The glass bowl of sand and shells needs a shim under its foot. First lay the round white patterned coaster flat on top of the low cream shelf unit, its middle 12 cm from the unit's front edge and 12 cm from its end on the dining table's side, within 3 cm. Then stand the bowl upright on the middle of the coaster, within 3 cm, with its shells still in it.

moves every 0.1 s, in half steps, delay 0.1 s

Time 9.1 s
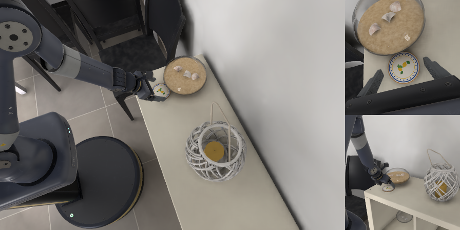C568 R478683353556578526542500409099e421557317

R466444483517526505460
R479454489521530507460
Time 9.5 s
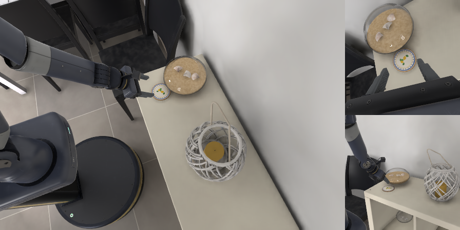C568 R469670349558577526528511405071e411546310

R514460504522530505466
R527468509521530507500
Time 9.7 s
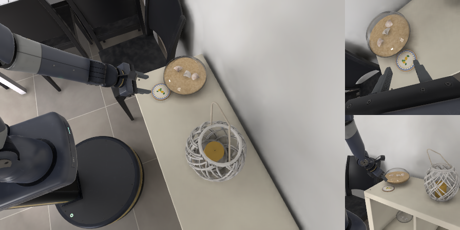C568 R469664349560576525513522403049e408544308

R533476514521530507500
R538482518522530505500
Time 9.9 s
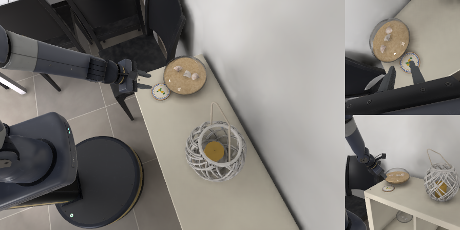C568 R471661350561575524502530405031e407543307

R540488517522530505500
R540490517522530505500
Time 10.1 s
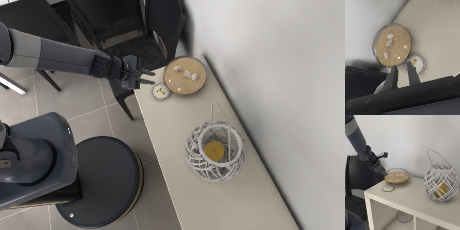C568 R476659352562575524490537408024e407543307

R540492517522532505500
R542492518522532505500
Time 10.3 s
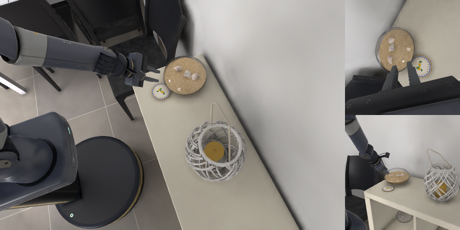C568 R479658353563575523482543411024e409544308

R543494516522530505500
R541494515522530505500
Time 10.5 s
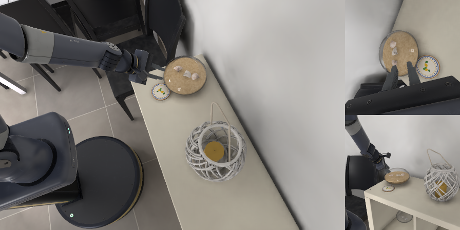C568 R485657356564574521468551420024e411546310

R540496517522530505500
R540498517522530505500
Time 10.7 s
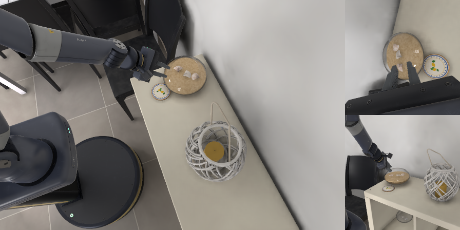C568 R489657358565574520458556429024e413548311

R541500515521530507500
R540500517522530505500
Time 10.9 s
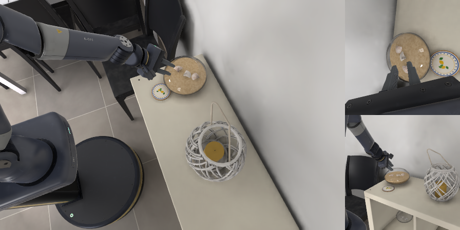C568 R494657360565574518449560439024e415550312

R540502517522530505500
R540504517522532505500
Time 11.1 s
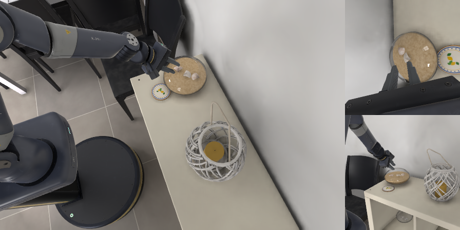C568 R498657362565574517441564450024e417552314

R540504517522530505500
R542506518520528504500
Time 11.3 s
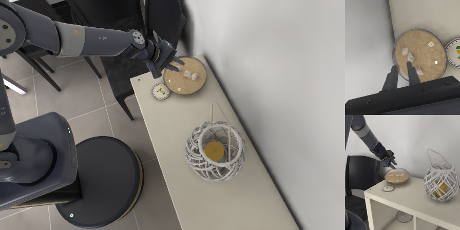C568 R503657364566574515435566463024e420555315

R546506520518526503500
R542506518514518504500
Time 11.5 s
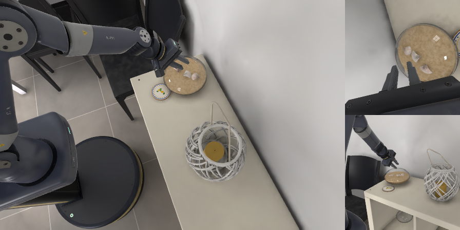C568 R508658366566574514430567475024e422558317

R535506515508510501500
R521502507
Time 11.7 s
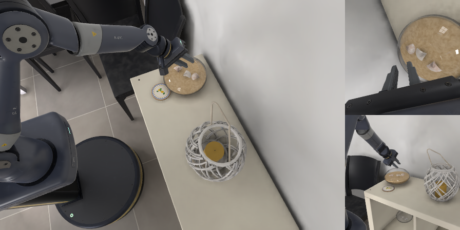C568 R512659369566574513427567484024e425562319

R506500502500500500500
hold
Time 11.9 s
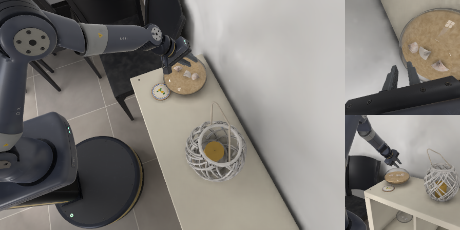C568 R515660370566574513427567486024e426564319

hold
R512510498
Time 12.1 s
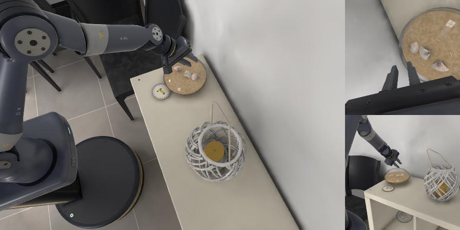C568 R515660370566574513427567486024e426564320

R524526499
R533538503
